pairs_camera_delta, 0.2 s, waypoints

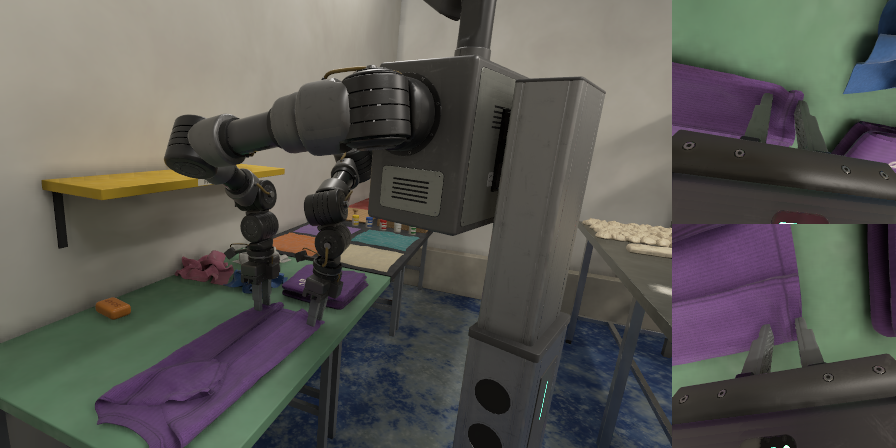R -52 232 963, -22 93 29, 41 -18 89, 27. L -194 209 1027, -1 98 21, 41 -19 89, 28. Base. Camera 467, 6 -97 -23

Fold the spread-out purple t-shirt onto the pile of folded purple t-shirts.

R: position x=+0 y=+2 z=+1 grip=-3 | L: position x=+0 y=+2 z=+1 grip=-3 | base forward=+0 left=+0 turn_left=+0.0
